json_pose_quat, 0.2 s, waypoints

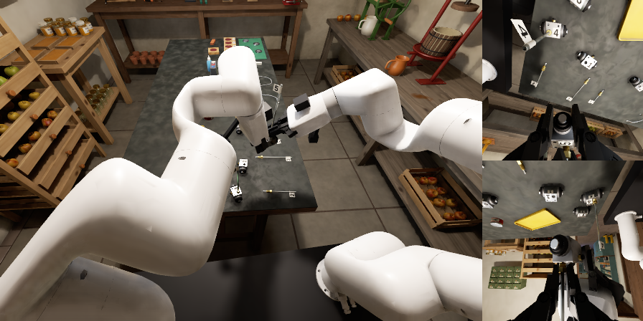R 419 -171 246, 16 81 -57, -98 20 1, 10. L 400 -116 213, 8 -23 -97, 94 34 0, 26. Camera -26 -10 661, 63 -8 -77, -13 -99 0
{"right": {"position": [0.419, -0.171, 0.246], "rotation": [0.356, -0.560, 0.687, 0.297], "gripper": 0.010}, "left": {"position": [0.400, -0.116, 0.213], "rotation": [0.101, 0.570, 0.812, -0.073], "gripper": 0.026}}

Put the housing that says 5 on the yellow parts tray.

{"right": {"position": [0.416, -0.170, 0.247], "rotation": [0.384, -0.478, 0.749, 0.253], "gripper": 0.000}, "left": {"position": [0.399, -0.117, 0.213], "rotation": [0.102, 0.569, 0.813, -0.071], "gripper": 0.000}}
